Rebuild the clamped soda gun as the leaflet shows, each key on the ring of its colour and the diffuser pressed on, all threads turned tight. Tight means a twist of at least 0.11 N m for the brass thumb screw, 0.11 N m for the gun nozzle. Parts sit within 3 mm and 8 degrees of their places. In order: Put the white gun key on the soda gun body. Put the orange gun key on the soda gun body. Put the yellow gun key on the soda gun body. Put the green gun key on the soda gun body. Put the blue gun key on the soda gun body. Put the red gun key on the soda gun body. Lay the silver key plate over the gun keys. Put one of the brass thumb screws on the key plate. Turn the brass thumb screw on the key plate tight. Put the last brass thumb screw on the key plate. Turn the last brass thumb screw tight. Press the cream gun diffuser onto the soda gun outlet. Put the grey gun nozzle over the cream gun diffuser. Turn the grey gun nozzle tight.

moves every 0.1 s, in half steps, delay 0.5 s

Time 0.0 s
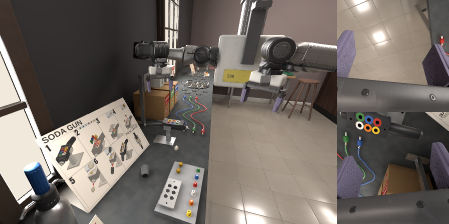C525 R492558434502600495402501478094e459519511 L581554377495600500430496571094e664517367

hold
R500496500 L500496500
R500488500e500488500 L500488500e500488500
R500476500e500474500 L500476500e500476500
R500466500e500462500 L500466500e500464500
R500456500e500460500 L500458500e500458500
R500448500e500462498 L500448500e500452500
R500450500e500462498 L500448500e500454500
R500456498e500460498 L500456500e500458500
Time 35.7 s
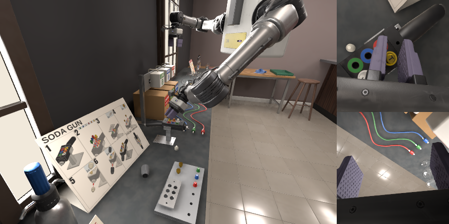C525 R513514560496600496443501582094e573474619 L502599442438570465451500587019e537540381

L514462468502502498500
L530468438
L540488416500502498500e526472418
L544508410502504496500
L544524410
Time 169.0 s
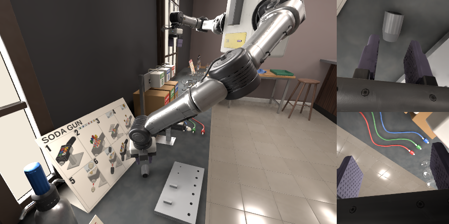C525 R513514560496600496443501582094e573474619 L478618376496597526599500516036e543523352

hold
hold
hold
L498510502500502500500
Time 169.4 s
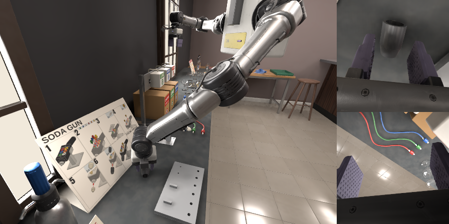C525 R513514560496600496443501582094e573474619 L478627378496597526599500516046e541530360

L498522504500504500500
L498530508
L500532506498502500500
L500526504
L498520504
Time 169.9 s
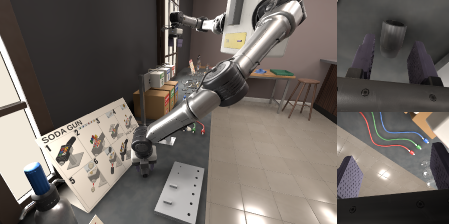C525 R513514560496600496443501582094e573474619 L477628378496597526599500515046e541530360

L500512502
hold
hold
L498500500500500500472
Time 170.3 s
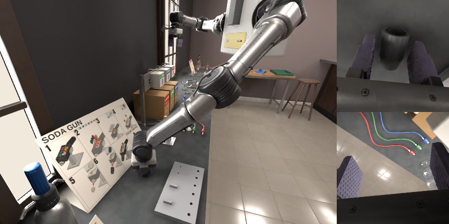C525 R513514560496600496443501582094e573474619 L477634379497597525599500513046e540535367

hold
L500500500
hold
hold
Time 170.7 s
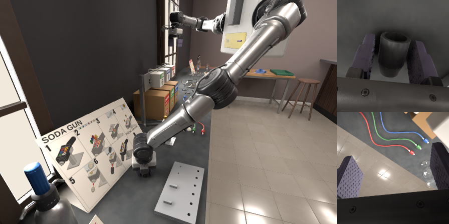C525 R513514560496600496443501582094e573474619 L477636379497597525599500513046e540537370

hold
hold
hold
hold
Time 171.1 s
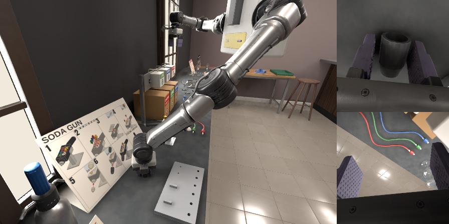C525 R513514560496600496443501582094e573474619 L477636379497597525599500513041e539537371

hold
L500482500
L504464502502500498500
L528452510510494494500
L558448526518486488500
L584454536526480482500
L594464544532478478500
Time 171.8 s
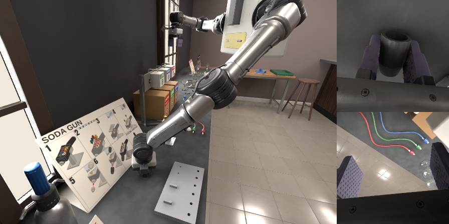C525 R513514560496600496443501582094e573474619 L477636379497597525599500513033e539537371

L600470550536476476500
L602470550536474476500
L600472552536474474500e562496458
L596476556538472474500e560504468
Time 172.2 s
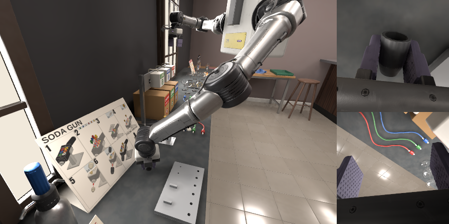C525 R513514560496600496443501582094e573474619 L483627382499595531598495518033e544529356

L592480562542470472500
L590486566544468470500
L582494574544468470500
L574502580546466470500
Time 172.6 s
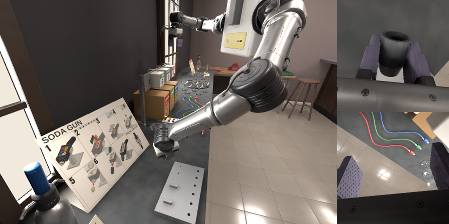C525 R513514560496600496443501582094e573474619 L504619392506584554591473532033e558527342

L566508578546466470500
L558510572542468472500
L536508564534474478500
L516504554524482484500
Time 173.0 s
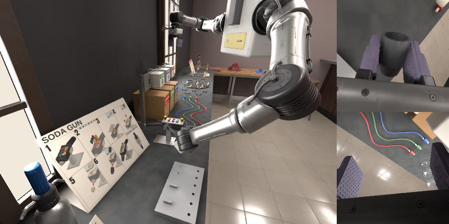C525 R513514560496600496443501582094e573474619 L525615405507562578574444538033e572530337

L496500544512492492500
L484498532
L484498516500500500500
hold
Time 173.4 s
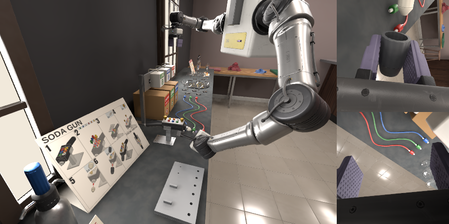C525 R513514560496600496443501582094e573474619 L540616422496533594549418530033e585542342

hold
hold
L490498504
L482496508
